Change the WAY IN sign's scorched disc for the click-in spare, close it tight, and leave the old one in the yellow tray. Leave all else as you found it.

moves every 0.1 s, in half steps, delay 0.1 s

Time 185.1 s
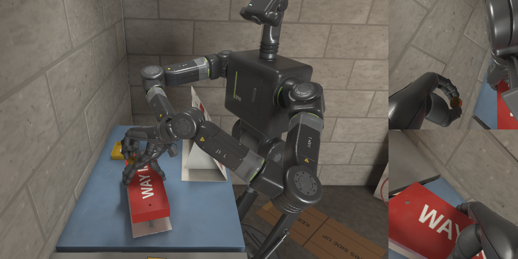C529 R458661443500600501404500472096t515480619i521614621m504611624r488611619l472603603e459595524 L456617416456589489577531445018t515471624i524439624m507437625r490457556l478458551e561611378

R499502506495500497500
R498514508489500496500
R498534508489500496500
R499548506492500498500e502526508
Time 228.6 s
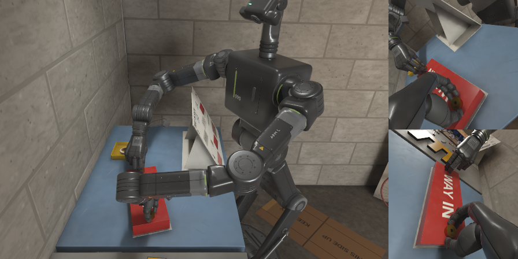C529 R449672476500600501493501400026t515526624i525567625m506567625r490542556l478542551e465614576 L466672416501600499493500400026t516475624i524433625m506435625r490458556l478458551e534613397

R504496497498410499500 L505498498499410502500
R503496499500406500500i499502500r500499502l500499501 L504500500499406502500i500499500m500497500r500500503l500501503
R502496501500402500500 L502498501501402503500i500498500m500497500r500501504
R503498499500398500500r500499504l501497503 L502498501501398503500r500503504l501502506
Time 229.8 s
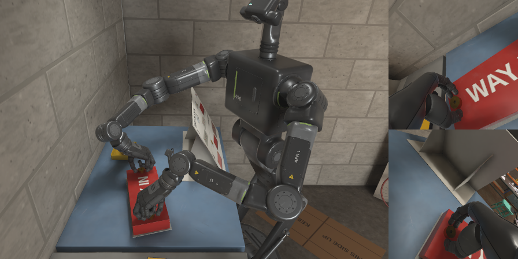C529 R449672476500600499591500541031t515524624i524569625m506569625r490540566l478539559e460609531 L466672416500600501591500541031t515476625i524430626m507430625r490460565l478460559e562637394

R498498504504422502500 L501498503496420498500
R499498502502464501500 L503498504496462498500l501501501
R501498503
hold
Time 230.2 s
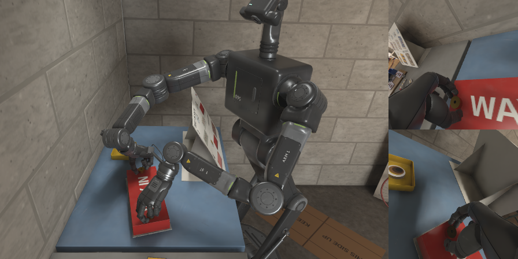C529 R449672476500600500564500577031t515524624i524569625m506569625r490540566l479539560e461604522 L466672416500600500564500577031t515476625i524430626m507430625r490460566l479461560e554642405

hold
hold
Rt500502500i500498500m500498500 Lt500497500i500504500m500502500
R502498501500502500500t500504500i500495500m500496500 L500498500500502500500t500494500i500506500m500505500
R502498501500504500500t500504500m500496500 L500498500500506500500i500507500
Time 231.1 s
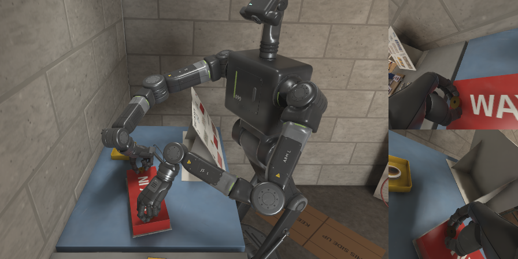C529 R449672476500600500570500572021t514528624i524564626m506564626r490540566l479539560e461604523 L466672416501600500570500572021t515472625i524436626m506435625r490460566l479461560e554642404

R501500503499590502500t502515495i498492497m500494497r500500497l500500497 L502498501500590500500t501481494i498510497m500508497l501500497
R501498503499608502500t503521493i498490496m500491496 L503498499502608501500t501480493i498511496r500500497
R501498503498612499500r500500497l501500497e485514587 L503496499502612501500m500508497r500500497l501499497
R501498503498610499500i499489497r500500497l501501498 L503496499502610501500
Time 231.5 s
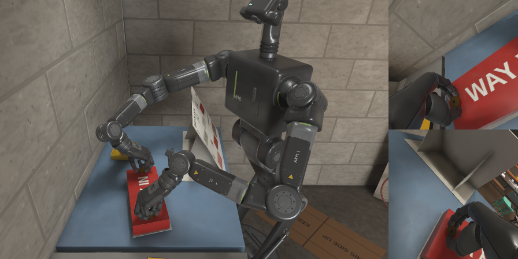C529 R449672476499600500598501520018t513530624i523563625m506563624r490540564l479539557e460606531 L467672416501600500598499520018t516470624i523437625m506436625r490460563l479461557e562637394

R501496503498608499500r500500497l501501498 L502496501502608501500t500481494r500500497l500500498e496442457
R503496504498604499500r500500497l500500498 L502496501502604501500r500500497l500500498e476428460
R504498502498600499500r500500497l500500498 L500496500502600501500e461436476
R504498502497602501500 L501496498502600501500
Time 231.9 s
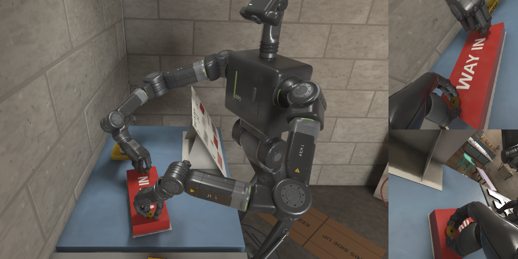C529 R449672476500600501587501451018t513530624i524563625m506563624r490540560l479540554e458609550 L467672416501600499587499451018t515470624i523437625m506436625r490460559l479460554e562626385

R502498501499604502500t505519494r500501497l500501498 L500496500502604501500i499510497r500499498l500499498
R502498501497604501500e510486583 L500496500502604501500
R502498501497594501500 L499496502503594499500
R504498502497586501500m499493498r499501499l500501499 L499496502501586498500r499499499l500499499
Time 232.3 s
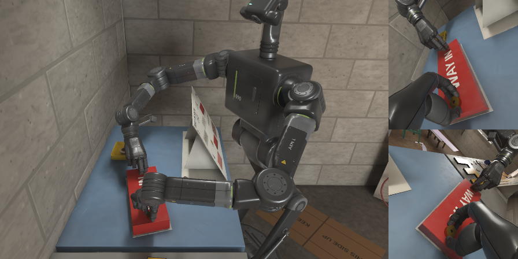C529 R449672476499600501535501406018t514530624i524563625m506562624r490541557l479541552e460608567 L467672416500600499536499407018t515470624i524437625m506436625r490459557l479459552e551620388

R504498500498582499500e516514538 L501496503500584500500
R504498500498582499500e527548530 L501496503500584500500
R504498500500580500500t505519494r500502499e535574519 L501496503500582500500r500498499
R503498499499556502500 L500496504501558498500
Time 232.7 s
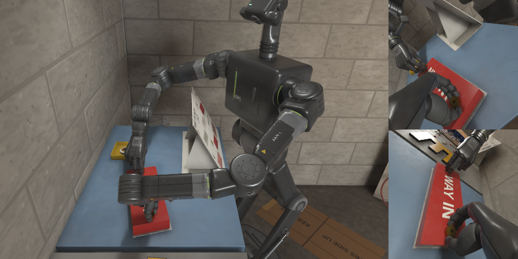C529 R449672476500600500481500402018t514530624i524563625m505562624r490541557l478542551e463610576 L467672416500600500481500402018t515470624i524438625m506436625r490458556l478459551e535615397

R503498499499526502500
L503496504
Rt504514496i498492498m501497499
hold
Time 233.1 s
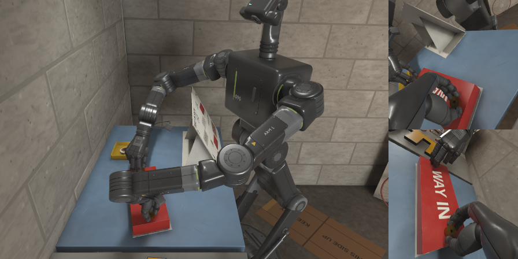C529 R449672476499600500463500407018t515530624i524563625m505562624r490543556l478542551e467616577 L466672416500600500464500407018t515470624i524438625m506436625r490457556l478459551e528612403

Rt502508498i499495499m500498499 Lt499489497i499505498m500504498
Rt500501500i500499500m499499500 Lt500499500i500501500m500501500
R503498499500498500500t500499500i500501500m499500500 L503496504500498500500t500501500i500499500m500499500
R503498499500494500500t500499500i500501500m500501500 L503496504500496500500t500501500i500498500m500498500
R504498500501478498500t500499500i500502500m500502500 L501498503500480500500t500501500i500498500m500497500
R504498502501450498500t500498500i500503500m500503500 L502498501500450500500t500501500i500497500m500497500
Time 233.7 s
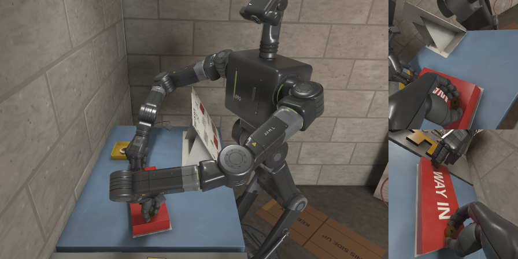C529 R449672476499600500466500406022t514527624i524565626m505563625r490543556l478542551e466616577 L466672416501600500466500406023t516473625i524436625m506435625r490457556l478459551e528612402

R502498501502426501500t501496500i500504500m500505500 L504498500500424500500t499503499i500496500m500497500
R500498500500416500500t500497499i500504499m500504499 L505498498500414500500e583528440
R503498499500412500500 L505498498500412500500i500497500r500501501l500501501
R503498499498408499500m500500499 L503498499499408502500r500501502l501503503
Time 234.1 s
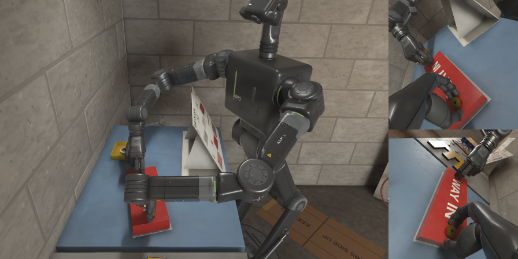C529 R449672476500600501514501401030t515524624i524569625m505568624r490543556l478542551e464612574 L466672416501600500514499401029t515476624i524432625m506431625r490457556l478459551e540617394

R503496499500402500500m500500501 L502498501499402502500m500499500r500502506l501502505
R503496499500396500500t500500501r500499501l500500501 L502498501499396502500r500501504
R503496499500394500500i500500501r500498504e485494401 L504498502502396501500t500500501r500503504e568520480
R503498499500396500500m501501501r500499503l501498505 L504500502502398501500r500502503l500500502e553548506
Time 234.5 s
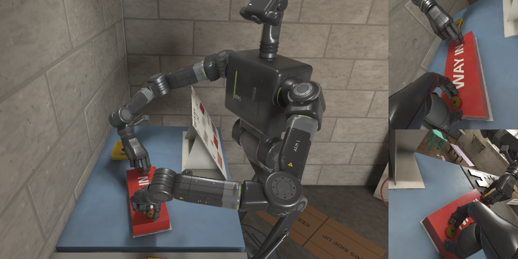C529 R449672476500600500572500431031t514524624i524570625m505568625r490542557l478542552e461614562 L466672416501600499573498431031t515477624i524431625m506431625r490459561l479461556e556621385

R502498501500396500500m501501500r500499506l500499503 L501498503501398503500r500501503e540582540
R502498501502392501500r500499505l501498505e498476390 L501498503499392502500r500500502l500500502e522592560
R501498503502386501500r500500504l500499504 L502498501498386499500r500500502
R499498502501384503500r500500502l501499504 L500498500498382499500r500500502l500500502
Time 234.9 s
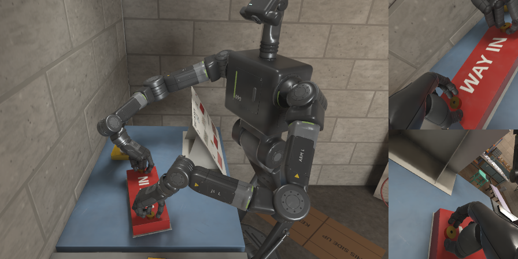C529 R449672476500600499600500495031t514524624i524570626m506569625r490541563l479539557e459611542 L466672416500600500600500494031t515477625i524430625m506430625r490461564l478461558e565633390

R501498503502382501500r500500502l500500502e515476410 L500498500498380499500m500500501r500499501
R501498503503382504500 L502498501498380499500r500499501
R499498502503406504500e507472449 L503498504498406499500
R499500502502448501500 L503500504496448498500
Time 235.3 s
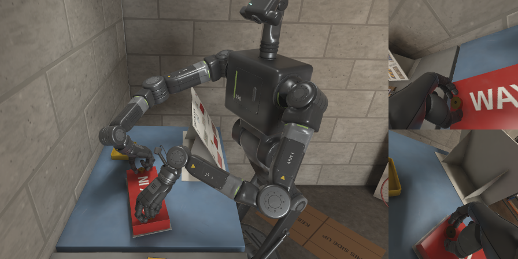C529 R449672476500600499574500567031t514524624i524570626m506569625r490541565l478539559e461606525 L466672416500600501574500567031t515476625i524430625m506430626r490460566l478461559e558643403

R501498503502484501500
hold
R502498501
hold
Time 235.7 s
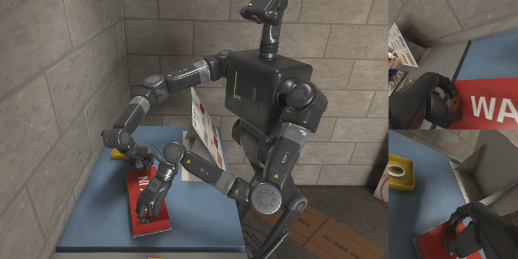C529 R449672476500600500564500577031t514524624i524570626m506569625r490541565l478539559e461604522 L466672416500600500564500577031t515476625i524430625m506430626r490460566l478461559e554645408

hold
L503500504
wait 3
Rt501502500i499496500m500498500 Lt500496500i500503500m500504500
R502498501500502500500t501505500i499494500m500496500 L502498501502502501500t500494500i500505500m500506500
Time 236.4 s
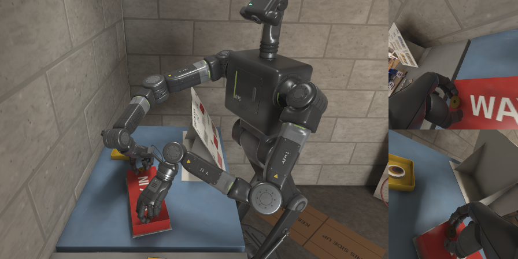C529 R449672476500600500564500576031t514524624i524570626m506569625r490541565l478539559e461604522 L467672416501600500564500577031t515476625i524430625m506430626r490460566l478461559e554645408

R502498501500504500500i500494499m500496500 L502498501502504501500t500494500m500506500
R502498501500508500500t500504500i500494499m500496500 L502498501500508500500t500494500i500505500m500505500
R502498501500514500500t500499500i500496500m500496500 L501498503500514500500t500496499i499502500m500503499
R501498503500526500500t500505499i499498500m500498500 L501498503500526500500t501489496i499505498m500506497r500500498l501500498
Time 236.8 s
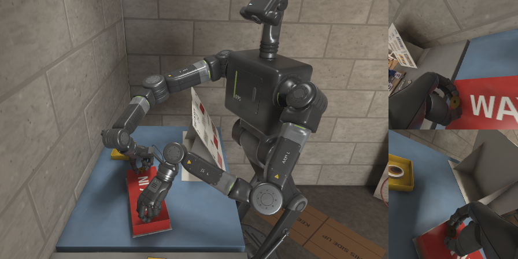C529 R449672476500600500566500575022t515528624i524564625m506565625r490541565l478539559e462604522 L466672416500600500566500575021t515471625i524435626m506436626r490460566l478461559e555645408

R501498503499558502500t501510497i499496498m500497498r500500497l501500497 L501498503500558500500t501483494i498508497m500508496r500500497
R502498501499590502500t501515496i499494498m500495497 L502498501500590500500t501482494i499509497m500509496l501499497
R502498501498608499500i499494498m500494497r500500497e486514568 L502496501502610501500t501481493i499509497m500509496r500500497
R502498501498612499500i499493498m499493498r500500497l501501497 L503496504502612501500r500500497l501500498
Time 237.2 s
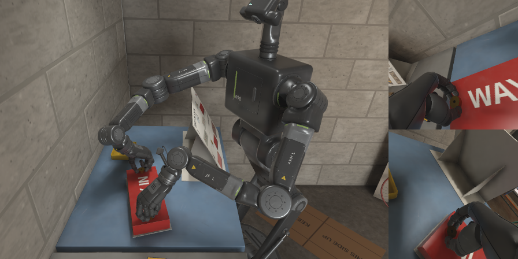C529 R449672476499600500589501546020t515530624i524563625m506565625r490541563l479539557e461606527 L467673416501600500588499547018t516469624i524436625m506437625r490460563l479461557e560642401

R502498501498610499500 L501496503502612501500r500500497l500500498
R502498501498610499500t502513496r500500497e494514604 L501496503502610501500r500500497l500500498
R502498501497608501500m500494498r500501497l500500498 L502496505502608501500e476442464
R502498501499608502500 L503496504502608501500i498508498r500499497l500499498e457434470
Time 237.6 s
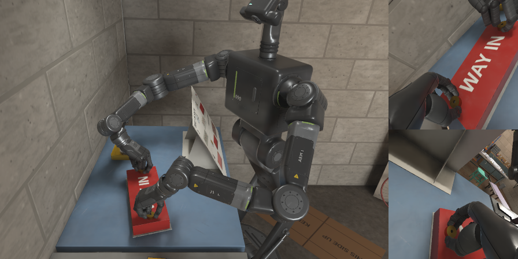C529 R449672476500600500596500473019t515530624i524563625m506564625r490541560l479540554e459609545 L467673416501600499596498473018t515469624i524436624m506437625r490460560l479460554e564633390

R502498501500610500500r500501497l500500498 L501496503502610501500
R501498503498612499500 L501496503503612499500
R501498503497606501500 L503496504503606499500t501481494r499499499l500499498
R501498503497596501500t501514496i498493498r499501499l500501499 L503496504502596501500
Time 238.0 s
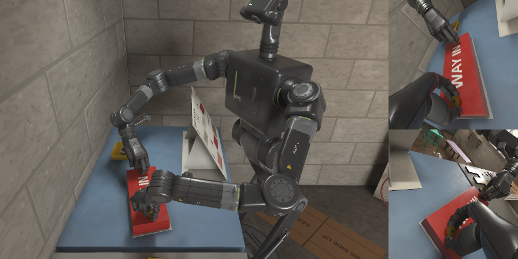C529 R449672476499600501553501415019t516530624i524563625m506564625r490542557l479540552e460609565 L466673416501600499554499416018t516469624i524436625m506437625r490459557l479459552e553623388

R502498501498586499500t501516495i498491498m500493497 L503496504502588501500
R503498499498584499500t501518494i498490497m500492496r499501499e520526531 L503496504500586500500r500499499
R503498499500584500500t501516495i499491497m500493497l500501499e531562522 L503496504500586500500
R500498500499572502500t502516496i499493498e534570509 L504496505501572498500
